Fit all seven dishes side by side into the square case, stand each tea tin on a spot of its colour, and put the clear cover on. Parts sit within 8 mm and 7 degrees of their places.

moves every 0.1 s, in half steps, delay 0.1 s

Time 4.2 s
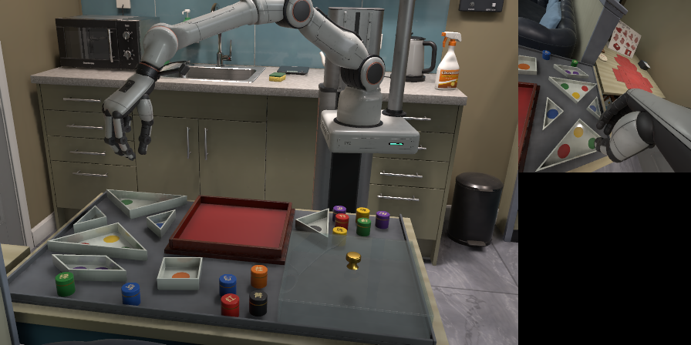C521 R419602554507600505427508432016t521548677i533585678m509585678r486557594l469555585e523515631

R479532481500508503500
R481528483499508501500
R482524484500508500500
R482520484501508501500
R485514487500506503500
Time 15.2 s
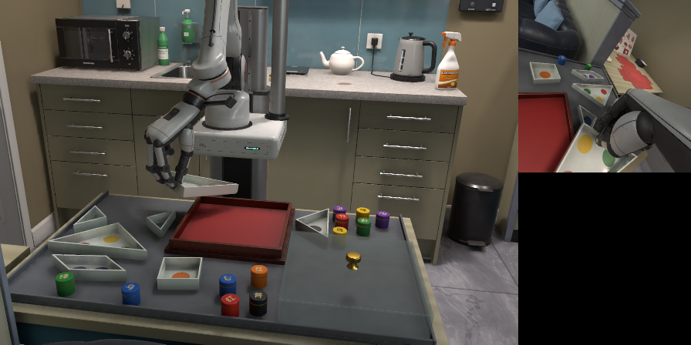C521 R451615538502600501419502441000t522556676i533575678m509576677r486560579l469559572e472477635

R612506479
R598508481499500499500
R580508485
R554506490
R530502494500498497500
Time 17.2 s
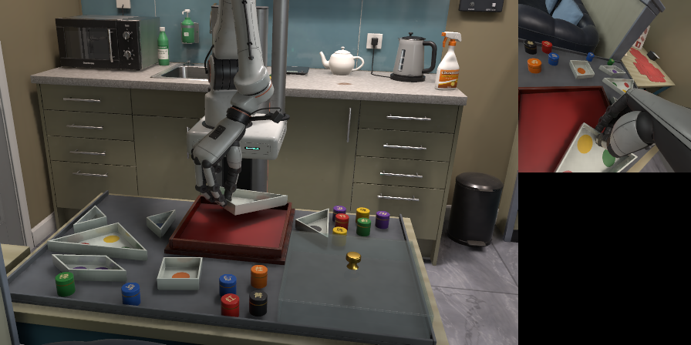C521 R480624533510599506419512443000t522556676i533575678m509576677r486560579l469559572e480481621

R506510506
R504512504501500499500
R499514501503500497500
R496514501503500494500
R494512503503500492500
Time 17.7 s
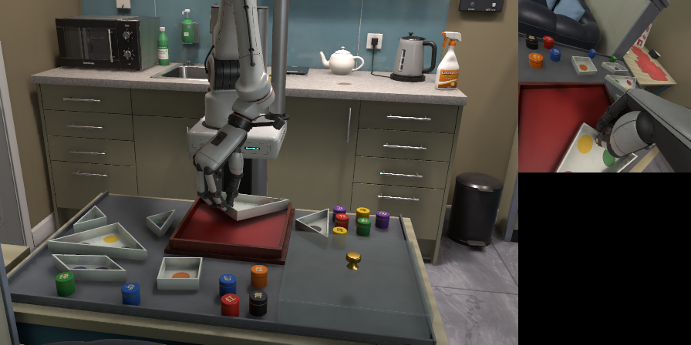C521 R481628533511599507419513443000t522556676i534575678m509576677r486561580l469559572e481482618

R494510503504500493500
R496510501504500493500
R499506501503500494500
R499502501
R497498503501500499500
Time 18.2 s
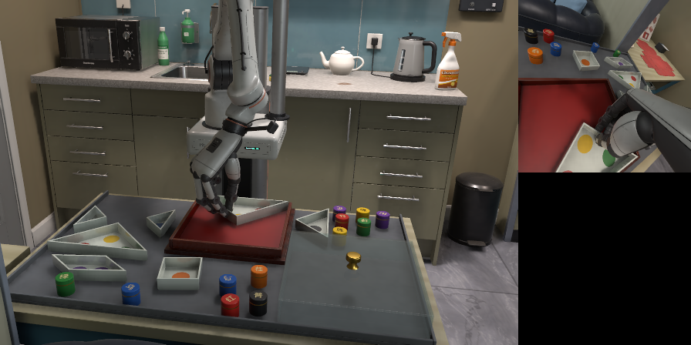C521 R480631534516598510420519443000t522556676i534575678m509576677r486561580l469559572e480483616

R497498503
R499498501
hold
R499498501500500500500t503522491i498490496m499492496
R499500501t501508498i499497499m500497499
Rt500499500i500501500m500501500
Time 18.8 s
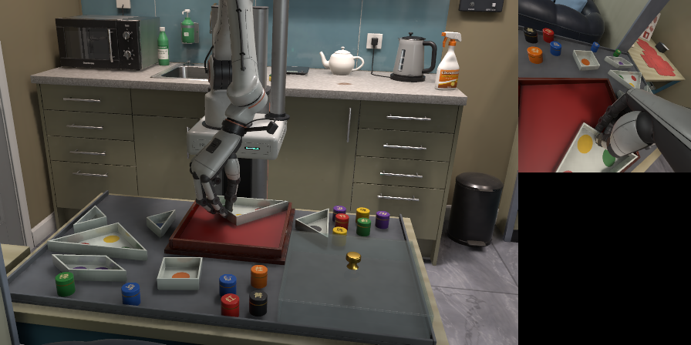C521 R480631534516598511420519443000t522556676i534575678m509576677r486561580l469559572e480483616

R500500503i500502500
Rt500499500i500502500m500502500
Rt500499500i500502500m500503500
Rt500495499i500508500m500506500r500499502l500499502
Rt500494500m500507501r500496505
Rm500504501r500497509l501497507
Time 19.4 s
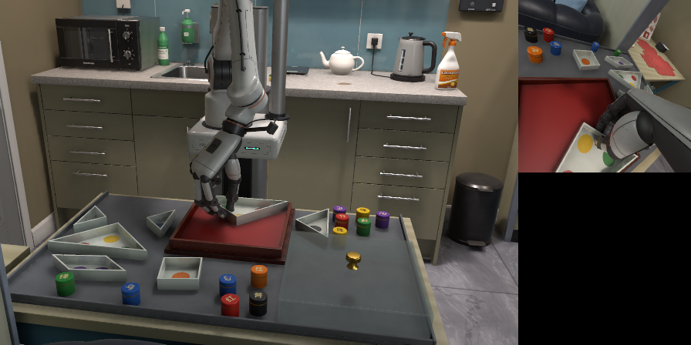C521 R480632534516598511420520443010t522551676i534582678m509582677r486560581l468559573e480483615

R499496501r500500506l501499504
R499484501r500500504l501498507
R494470500500504500500r500500503l501499506
R478462494499512501500r500500503l501499505
R456464489499524501500r500500503
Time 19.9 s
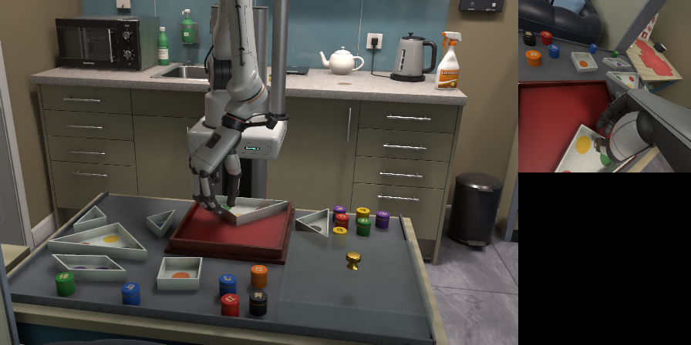C521 R479627534517598510418519445016t522547677i534585678m510585678r486557590l470556583e480482618

R426476480500544503500r500500503
R399492469498560504500l500500501
R381500464500570506500
R369500461501578507500
R365500460501582507500
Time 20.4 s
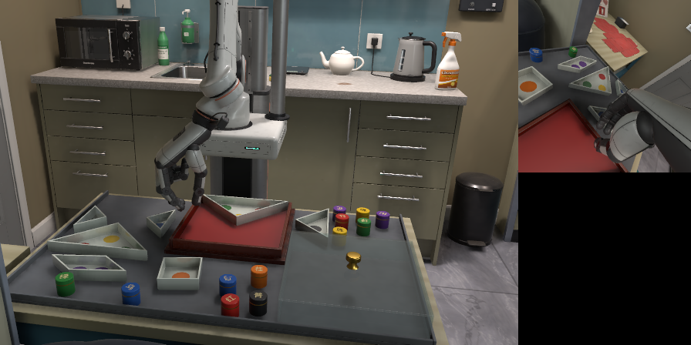C521 R454623525517599501402517493016t522547677i534585678m510585678r486558593l469555585e475485612

R368504460501580507500
R370506458503578509500
R375508461503574509500
R391510466504566507500
R407510472503556506500
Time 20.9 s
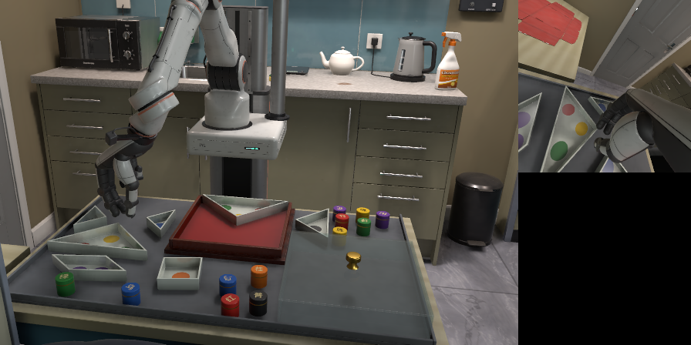C521 R419624513509599494422511561016t522547677i534585678m510585678r486558593l469555585e461501590

R434508480501540504500
R462506489500522503500
R485502495500510503500
hold
hold
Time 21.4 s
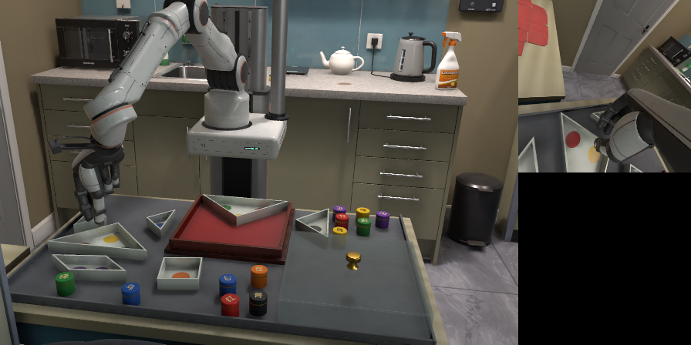C521 R406626509506600494441508580016t522547677i534585678m510585678r486558593l469555585e452516580

hold
R499506499
R499514499
R497526500
R499532501497498500500t500503500i500497500m499497500
R499528501t500506500i500494500m499495500
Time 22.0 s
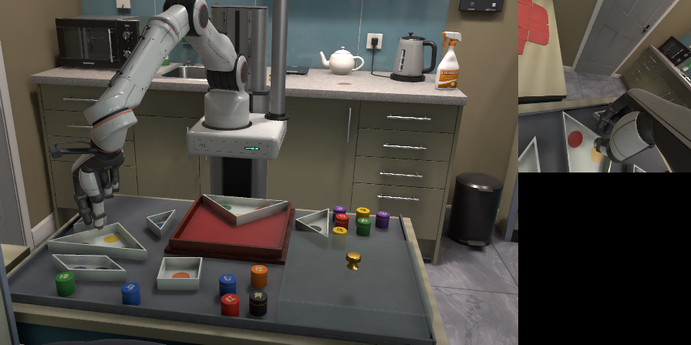C521 R406629509505600494441508580016t522547677i534585678m510585678r486558593l469555585e452518579

R501516501i500494500m500495500
R501508501500500500500t500505500i500494500m500495500
Rt500505500i500494500m500495500
R500502500t500505500i500500499m500500499
Rt500505498i499496498m500498498
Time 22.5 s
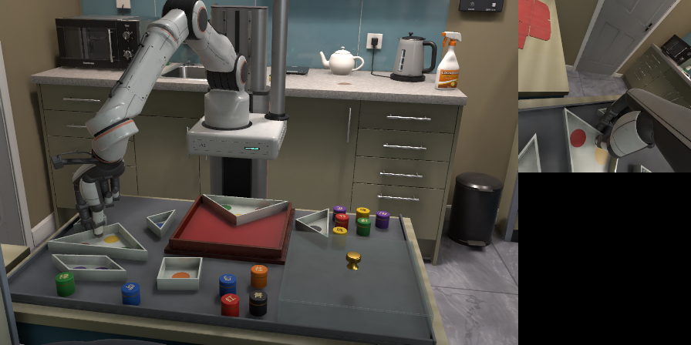C521 R406634509505600493440509579002t522555677i534577679m509578678r486558593l469555585e452519578

Rt501515494i498491497m499492496r500500497l501501497
R500500503t502525489i497486495m499487494r500500496l501501496
Rt503528488i496485494m499486494r500500496
Rm499488494r500500496l501501496
Rt503528488r500500496
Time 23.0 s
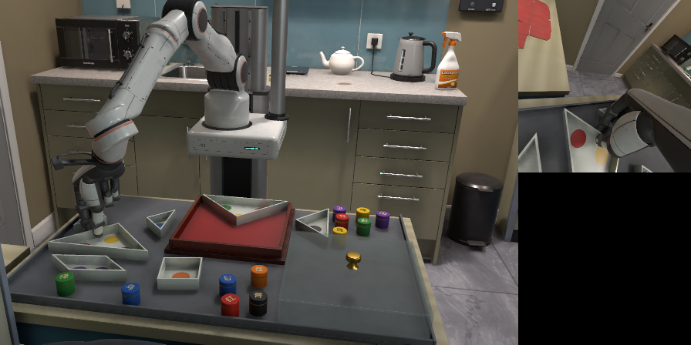C521 R406635508505600493440509579000t521556676i534575678m509576677r486558590l470556581e452520578

Rr500501496l500501497
Rr500501496l500501497
R501498501
Rr499501496l500501497
hold
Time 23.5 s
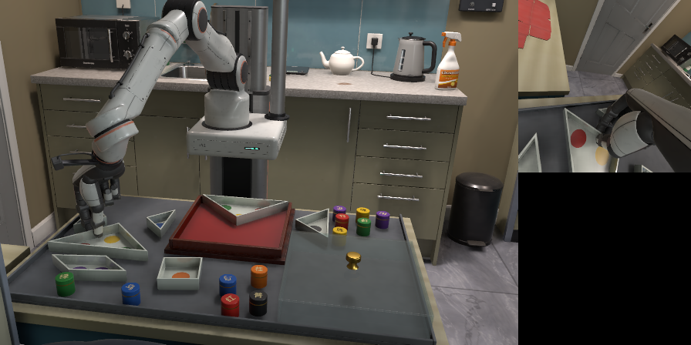C521 R406635508505600493440509579000t521557676i533575678m508576677r486558584l470558576e452520578

R500498503r499501497l500501497
hold
R500490503r500502498
R501478501
R504452502500498500500
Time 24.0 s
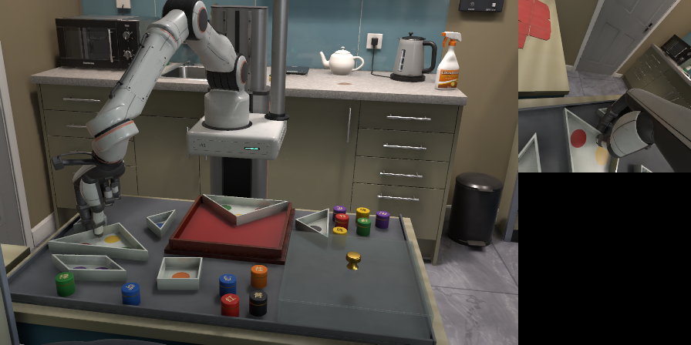C521 R406634509505600493440509580000t521557676i533576678m508575677r486560580l469559572e452519578

R513424502500494500500
R534414501500484500500
R561422500501470501500
R586448501501458501500
R609474501503446503500
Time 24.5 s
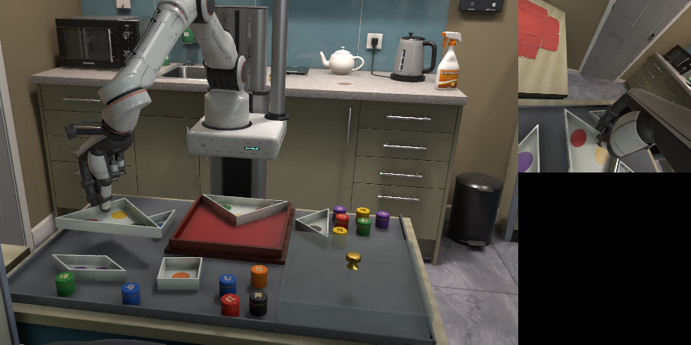C521 R413617509505600494430508571000t521556676i533575678m508575677r486561579l469559572e458508585

R623492502501438504500t503529488m500489495
R630498501500436503500
R627496500500438503500
R629496502501436501500
R627496503500436500500
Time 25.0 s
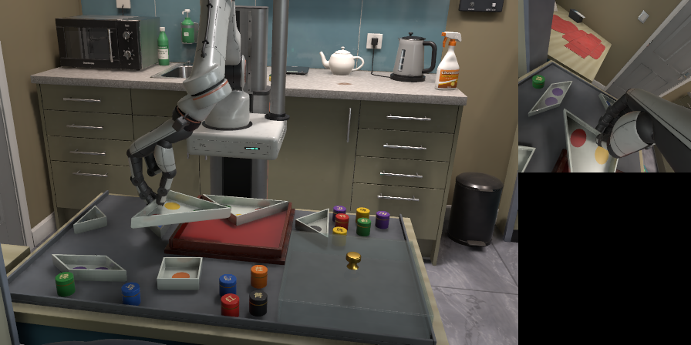C521 R446614509503600498403504522000t521556676i533575678m509575677r486561579l469559572e475495596

R626496502499436501500
R626498502499438501500
R623502502497438500500
R609504501497446500500
R588508502499456499500
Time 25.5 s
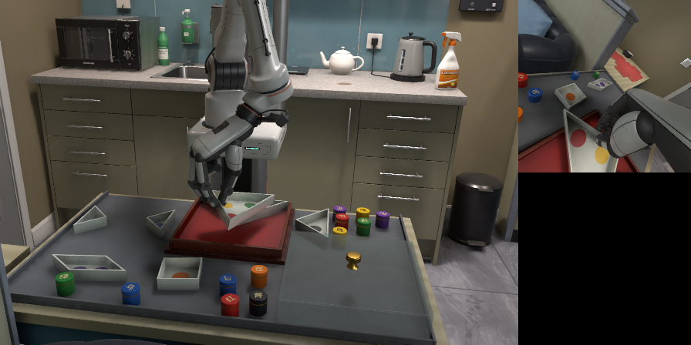C521 R481614509500600499408500462000t521556676i533575678m509575677r486561579l469559572e486488607

R561508500499468496500
R532508502499482496500
R511504500
R500504500500498497500
hold
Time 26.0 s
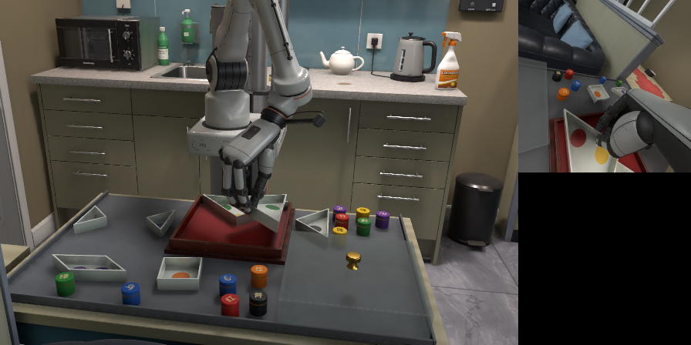C521 R496617509500600498420499439000t521556676i533575678m509575677r486561579l469559572e490488609

hold
R497496503
hold
hold
hold
hold
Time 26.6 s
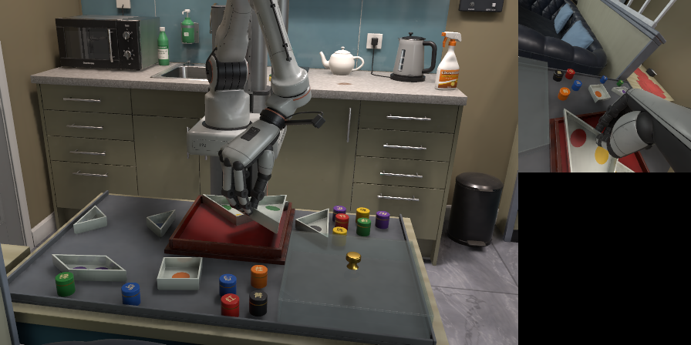C521 R496618509501600498421499439000t521556676i533575678m509575677r486561579l469559572e490488609

R497496503
Ri498487495
R497496503
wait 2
R496498501502502496500
R496502501506502492500
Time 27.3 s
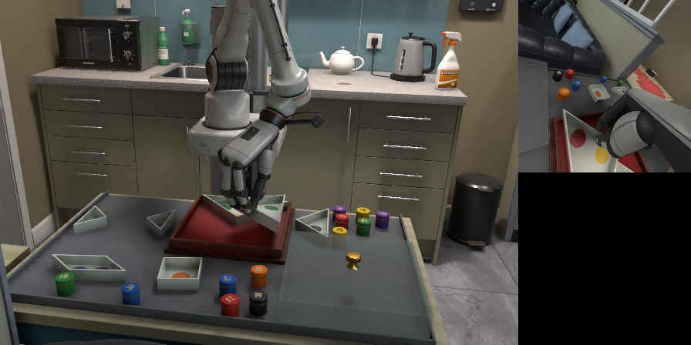C521 R496618509501600498421500439000t522556676i534575678m509576677r486561579l469559572e490488609

R494506500509502489500
R494508500509502486500
R494510500
R497510503502502496500
R498510507
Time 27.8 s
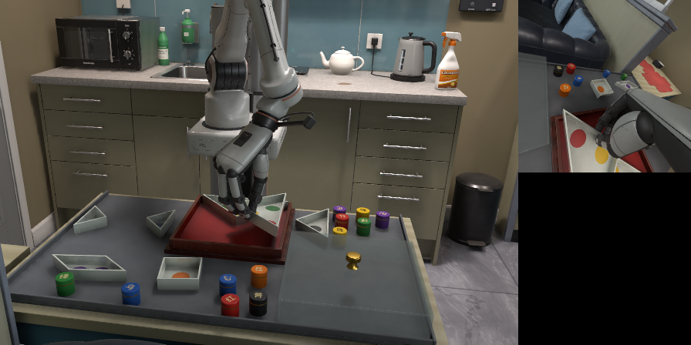C521 R496621509509600504420510441000t522556676i534575678m509576677r486561579l469559572e488489607

R497510508
R500512508
R504512510
R505512511
R505510511
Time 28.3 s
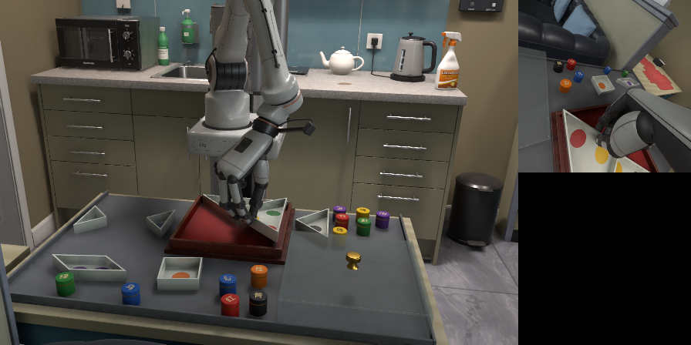C521 R496625511509599504420510441000t522556676i534575678m509576677r486561579l469559572e488490606

R501510507503498497500t504530487m498490495
R500512503
R497512500503500494500
R497512500504500493500
R496510501504500493500
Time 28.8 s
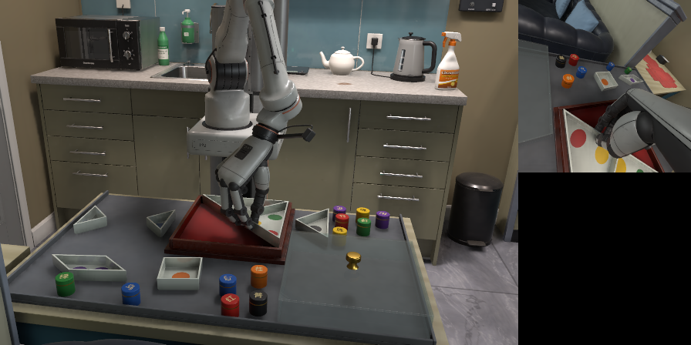C521 R497629512512599506420513441000t521556676i534575678m508576677r486561579l469559572e489491604

R496510501504500493500
R497506500503500494500
R499502501502500496500
hold
hold
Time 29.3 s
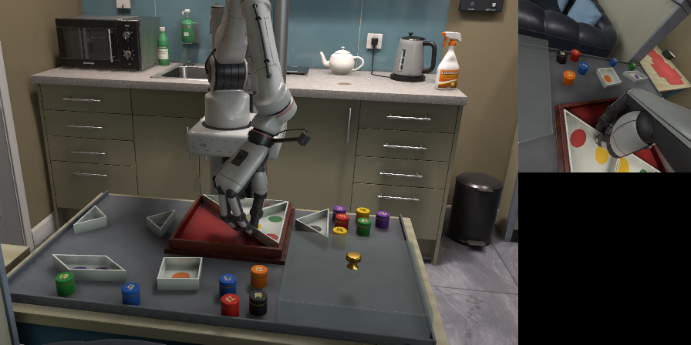C521 R497631512516598509421518442000t522556676i534575678m508576677r486561579l469559572e488492602

hold
R499500501500500500500t502515495i498494498m500495498
Rt501500500i500499500m500499500
Rt500499500i500501500m500501500
Rt500499500i500502500m500502500
Rt500499500i500502500m500503500
Rt500498500i500503500m500503500
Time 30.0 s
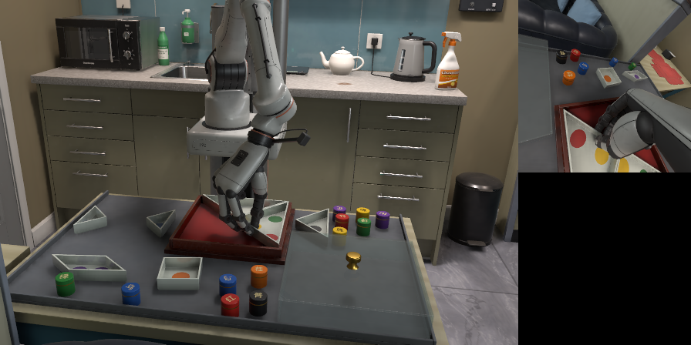C521 R497632512516598509421518442003t521553677i534577678m508578677r486561579l469559572e488492602

Rt500494499i500507499m500506500r500500504l501498504
Rt500495500i500507500r500498505l500498504
Rt500497500m501504501r500497510l501497508
R499496501l500499505
R499484501r500500505l500500504
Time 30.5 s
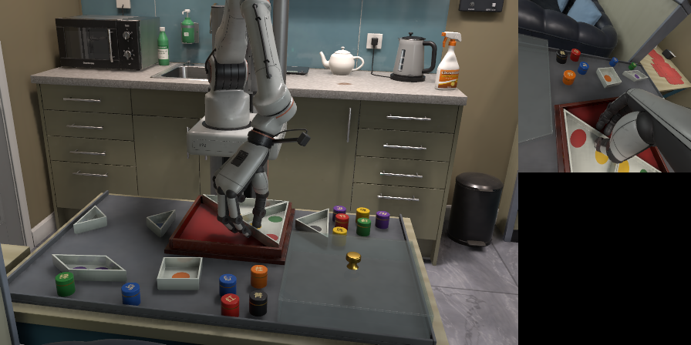C521 R497632512516598509421518442015t521548676i534585678m509584678r486558588l469556579e488492602

R500470503r500500503l501500502
R507456504499504501500r500500503l501500502
R520452506498510504500l501500502
R546468514496520507500r500499502l500500502
R574486520494532511500l500499502
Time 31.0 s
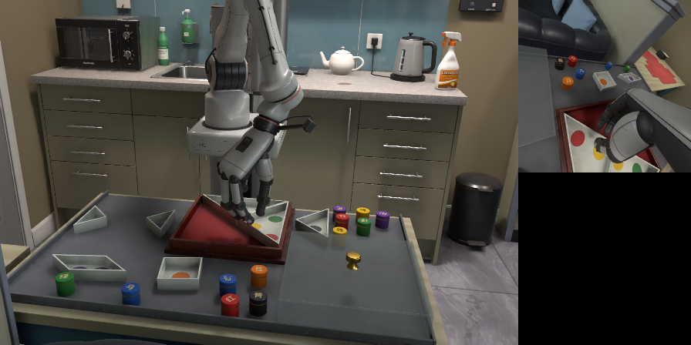C521 R500623512515599507417516446016t521548676i534585678m509585678r486558593l470556583e488489606

R604496525494546517500
R621500526495554521500
R625504527498554521500
R618508526499550520500
R603514524501544516500
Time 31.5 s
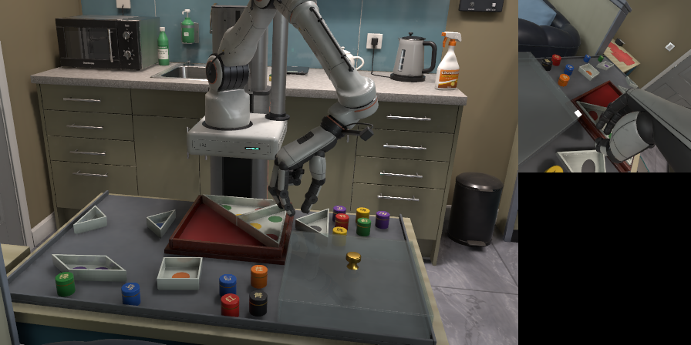C521 R529622518498600498401498488016t521548676i534585678m509585678r486557594l469555585e508500600

R584520519501538513500
R558518514503526509500
R531514509503514503500
R511506506
hold
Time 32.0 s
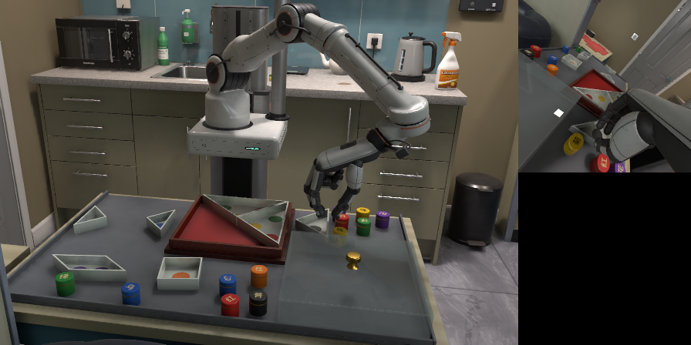C521 R545626522488599501402488514016t521548676i534585678m509585678r486557594l469555585e524521593

hold
hold
hold
R499504501
R501512501
R501526501
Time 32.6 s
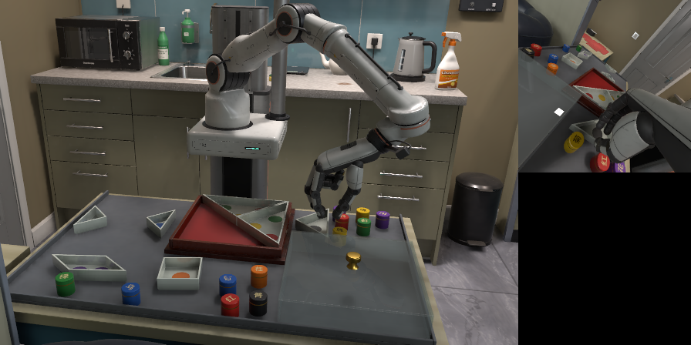C521 R545626522489599501402489513016t521548676i534585678m509585678r486557594l469555585e524522593

R500534503t500502500i499497500m500497500
R497528503t500505500i499495500m500495500
R499516501500500500500i500495500m500495500
R499506501t500504500i500495500m500495500
R499504501t500504500i500495500m500495500
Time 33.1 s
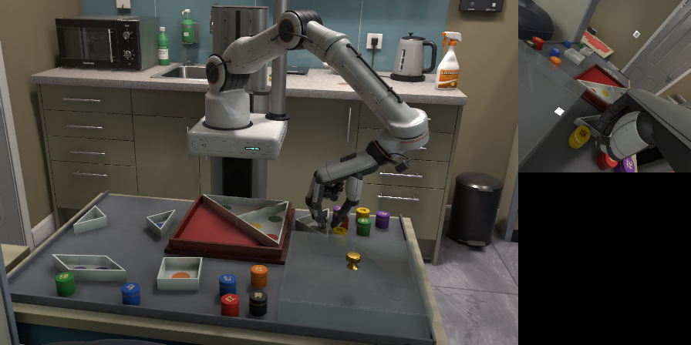C521 R546633522488599502402488513007t521552676i533581678m509580678r486557594l469555585e526526591

Rt500504500i500494500m500498500
R498500504t500504500m500501500
Rt501509497i499495498m499494497r500501498l501500499
R499500501t502520492i497490495m499489495r500500496l501501496
R499500501t503528488i496486493m499485493r500500496
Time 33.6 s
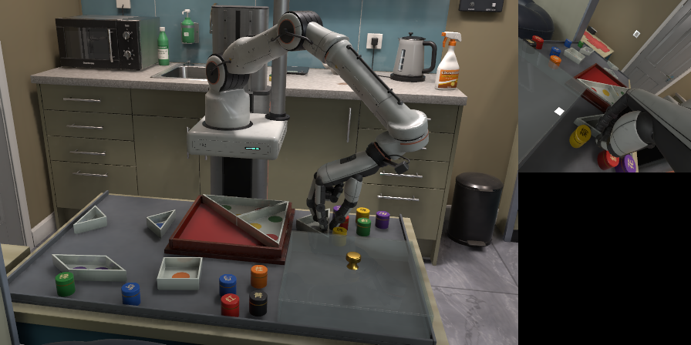C521 R546634522488599501402488514000t522555677i534576679m509577678r486557593l470555584e526526591

Rm499487493r500500496l501501496
R499496501i497486494m499486493r500500496l501501497
R499484501t503527489r500500496l501501497
R497466503r500501496l500501497
R494436503r500501496l500501497
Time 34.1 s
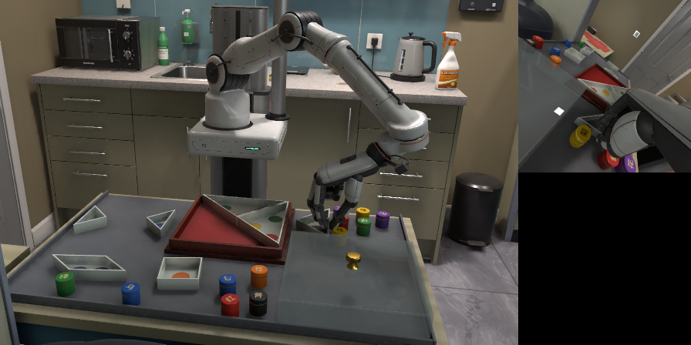C521 R546634522488599502402488513000t522557676i534575678m509576678r486557587l470557578e526526591

R489416500500498500500
R469420496499490499500r499501496l500501497
R445442492499482499500
R414470488500476497500
R390488483499468496500r500502499l500501499
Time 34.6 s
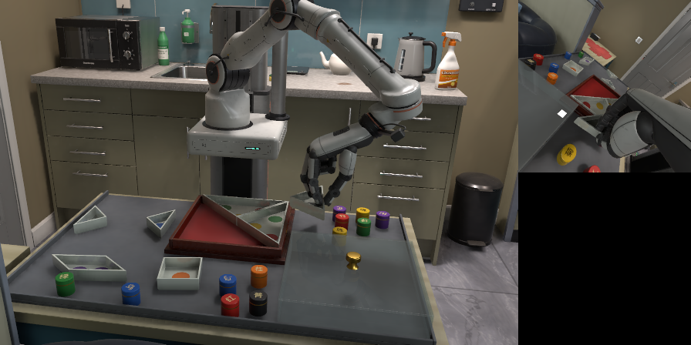C521 R539616521490599500401490506000t522557676i534575678m509576678r486558581l469559573e519512596

R376496480499464493500
R370496480499462493500
R369496478499462496500r499502499
R369498478499460496500
R372504478500462494500
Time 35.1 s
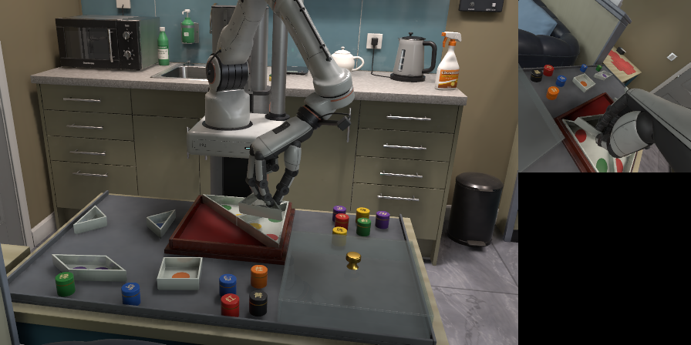C521 R506615514497600498404497472000t522557676i534575678m510576678r486560580l469560573e498493605

R376508480500464494500
R392510482499468496500
R411510485497474497500
R441508490499484499500
R465504495499492501500
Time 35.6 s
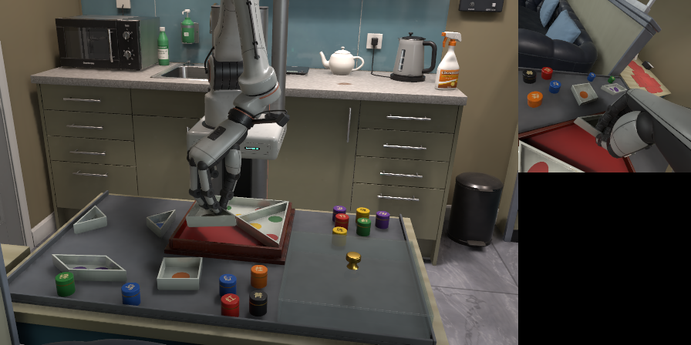C521 R477618509504600499418503443000t522557676i534575678m510575678r485561579l469560572e482486610

hold
R497498500499500501500
hold
hold
R500500503497500503500
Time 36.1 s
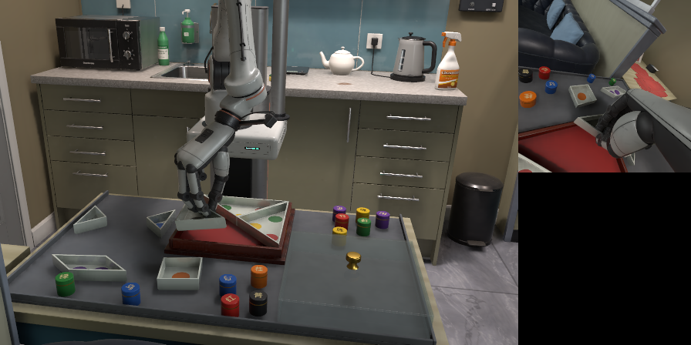C521 R472619508504600499420503440000t522557676i534575678m509575678r485561579l469560572e480486609

R501504504497500506500
R501510504
R500512503
R499512501
R499510501
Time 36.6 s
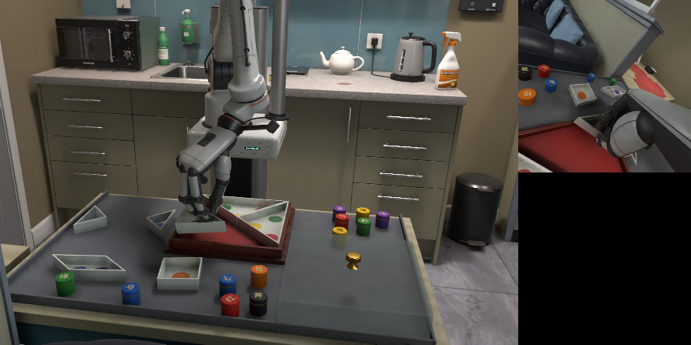C521 R472622508502600498420500440000t522557676i534575678m510575678r485561579l469560572e481487608

R499512501
R496512501
R496512501
R497510500499500501500
R497510500497500503500
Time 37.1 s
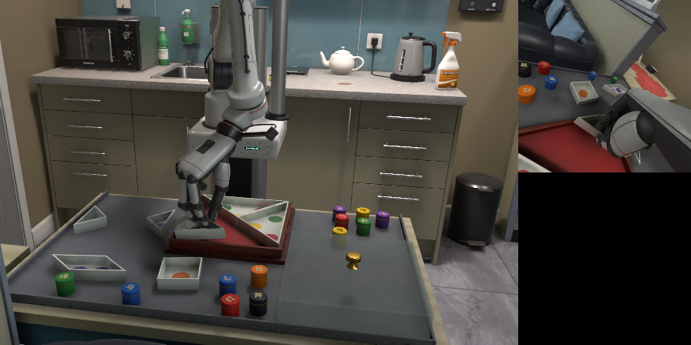C521 R472626508502600498420500440000t522557676i534575678m509575678r485561579l469560572e481489606

R499512501496500504500
R498514504494500508500
R501512504491500511500
R501510504491500511500
R501510504491500511500
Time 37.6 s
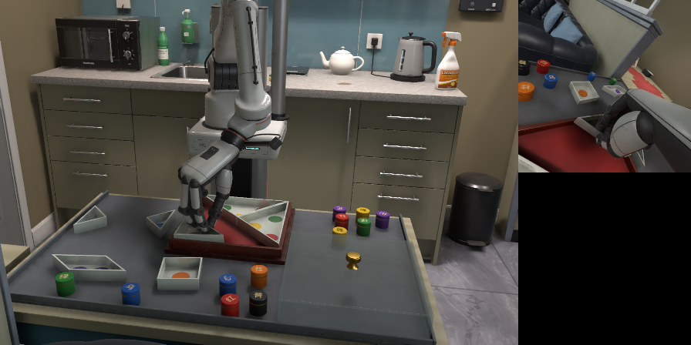C521 R471630507495600492420492440000t522557676i534575678m510575678r485561579l469560572e483490603

R501506504494500508500
R500502503496500504500
R500500503497500503500
hold
hold
